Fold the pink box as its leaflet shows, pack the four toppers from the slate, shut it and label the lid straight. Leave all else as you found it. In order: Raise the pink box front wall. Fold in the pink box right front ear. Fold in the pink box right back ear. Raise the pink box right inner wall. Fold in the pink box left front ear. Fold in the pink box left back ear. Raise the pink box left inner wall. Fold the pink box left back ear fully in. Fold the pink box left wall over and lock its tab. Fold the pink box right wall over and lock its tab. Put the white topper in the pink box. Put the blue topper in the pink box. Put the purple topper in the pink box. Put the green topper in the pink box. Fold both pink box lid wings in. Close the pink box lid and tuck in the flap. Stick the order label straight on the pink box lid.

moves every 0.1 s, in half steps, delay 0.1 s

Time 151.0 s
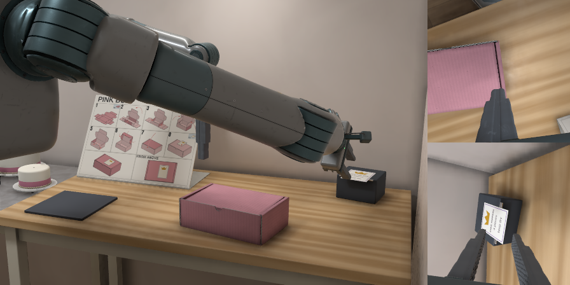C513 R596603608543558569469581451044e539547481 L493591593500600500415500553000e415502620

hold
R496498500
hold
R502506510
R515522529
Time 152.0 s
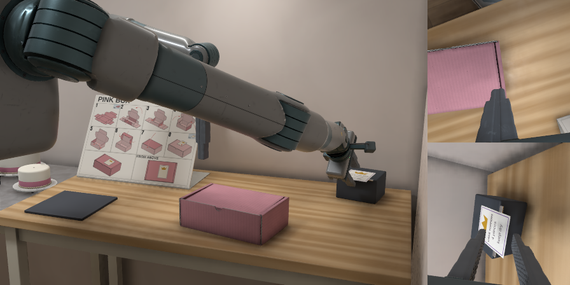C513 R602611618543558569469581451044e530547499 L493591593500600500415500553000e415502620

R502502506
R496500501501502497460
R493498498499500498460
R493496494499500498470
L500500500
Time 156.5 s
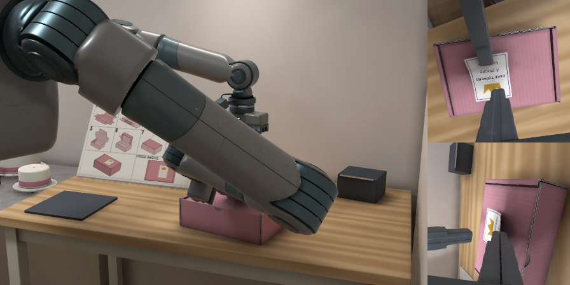C513 R513608566544557569469582451000e533568451 L519603579499600500415499553000e438513600

L508558493
L499542498
R496498501500500500512 L496530500
R498496501 L498516501
R496496500
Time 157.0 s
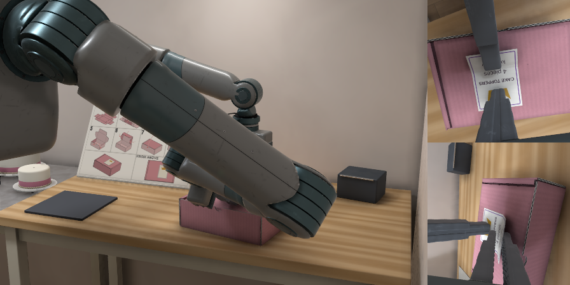C513 R513610566544557569470582452011e532569450 L521613578500600500415500553000e441520595

R493494492
R488490485
R486488480
R483484477
R477482468
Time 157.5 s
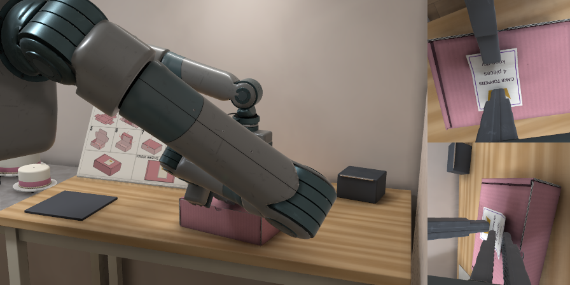C513 R512608564544557569469582452012e532569449 L521613578500600501415500553000e441521595

R478476459498500501528 L497506499
R509468450488500507500 L497492499
R547460444478500515500e550420462 L496478495
R578454439471500519500e562388454 L483470478
R585450436467500521500 L470468460
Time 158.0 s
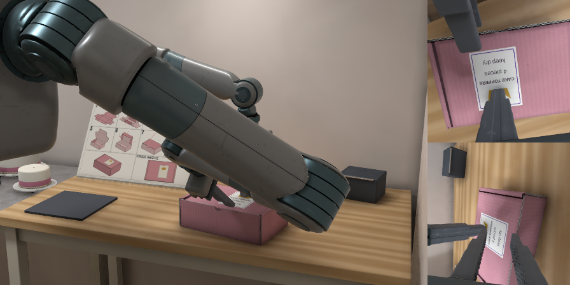C513 R514603554541565564466576445040e535564444 L521611578500600500415500553000e441520595

R585448436467500521500 L457482443e492480514
R585448436465500521500 L455500438e495492508
R585450436465500521500 L467516452
R582452440467500521500 L479526474
R555464458478500515500 L490526491
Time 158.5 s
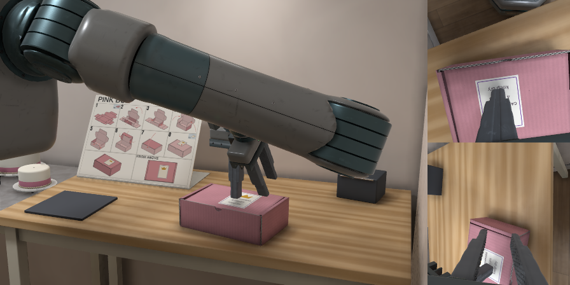C513 R533592540530584546456555429040e546540433 L514610567500600501415500553000e439517598

R526480478488500509500 L495518498
L496494500
L496466500
L493430503
L486404509e490438519
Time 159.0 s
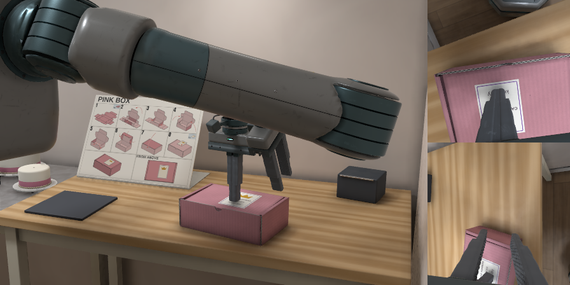C513 R539589536525588540453547425040e547532429 L513610567500600500415500553000e438518599

L467396527
L446404544500502500540
L426418560
L418426565
L416428568
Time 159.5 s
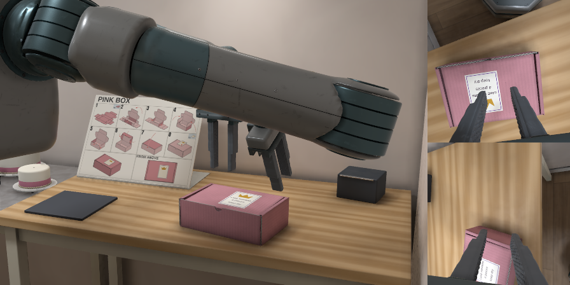C513 R539589536525588540453547425040e547532429 L504591574501600501416500554040e430504608

L421434564e421458557
L442454545e444470538
L468476523e474482516
hold
hold
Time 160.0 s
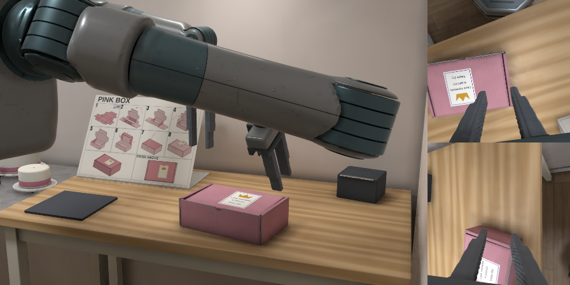C513 R539589536525588540453547425040e547532429 L492580584501600500416500554040e416496619

hold
hold
hold
hold
R496496501 L496496501
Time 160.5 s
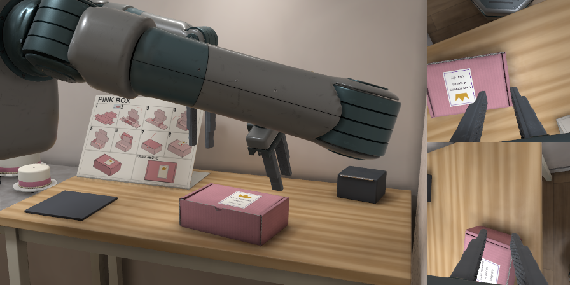C513 R539589536525588540453547425040e547532429 L492580584500600500416500554040e416496619

hold
hold
hold
hold
hold
hold
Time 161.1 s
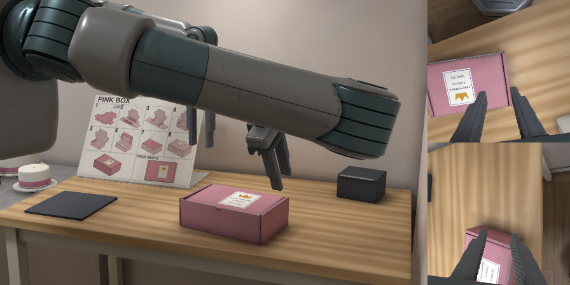C513 R539589537525588540453547425040e548532429 L492580585500600500416500554040e416496619

hold
hold
hold
hold
hold
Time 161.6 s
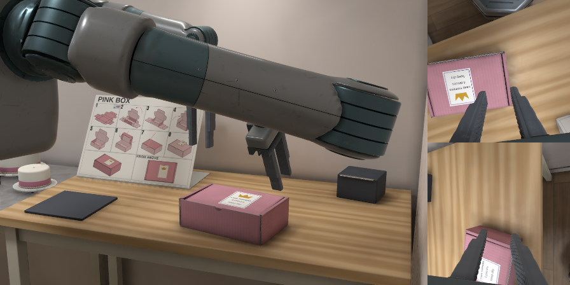C513 R539589537525588540453547425040e548532429 L492580585500600500416500554040e416496619

done
